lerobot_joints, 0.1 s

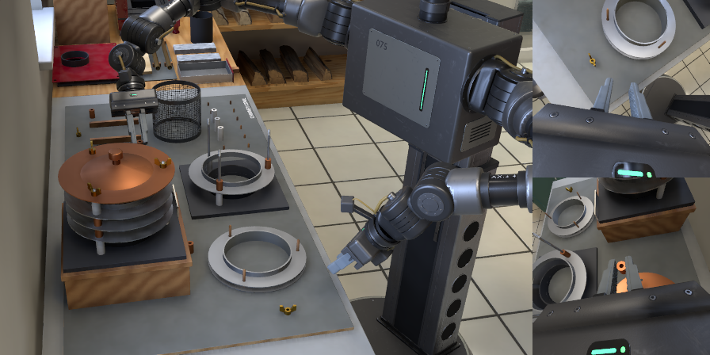R joints 105 61 -124 84 -26 41 -117, 600 -371 163, 26 72 -64, 94 -34 1, 15. L joints 101 57 -115 123 -38 0 -96, 476 215 122, 20 -55 -81, -94 -35 0, 28. Torso joints 725. Base. Camera 1291 1017 1019, -52 -67 -53, -80 60 3
{"right_j1.pos": 105.0, "right_j2.pos": 60.9, "right_j3.pos": -124.2, "right_j4.pos": 84.5, "right_j5.pos": -26.0, "right_j6.pos": 40.7, "right_j7.pos": -117.3, "right_grip.pos": 14, "left_j1.pos": 101.0, "left_j2.pos": 57.0, "left_j3.pos": -115.2, "left_j4.pos": 123.5, "left_j5.pos": -37.6, "left_j6.pos": 0.0, "left_j7.pos": -96.0, "left_grip.pos": 25, "t1.pos": 725.0, "forward.pos": 0.0, "left.pos": 0.0, "turn_left.pos": 0.0}

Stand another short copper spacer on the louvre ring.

{"right_j1.pos": 111.2, "right_j2.pos": 66.1, "right_j3.pos": -125.6, "right_j4.pos": 91.0, "right_j5.pos": -35.3, "right_j6.pos": 45.6, "right_j7.pos": -126.3, "right_grip.pos": 0, "left_j1.pos": 101.0, "left_j2.pos": 57.0, "left_j3.pos": -115.1, "left_j4.pos": 123.5, "left_j5.pos": -37.6, "left_j6.pos": 0.0, "left_j7.pos": -95.9, "left_grip.pos": 25, "t1.pos": 724.4, "forward.pos": 0.0, "left.pos": 0.0, "turn_left.pos": 0.0}
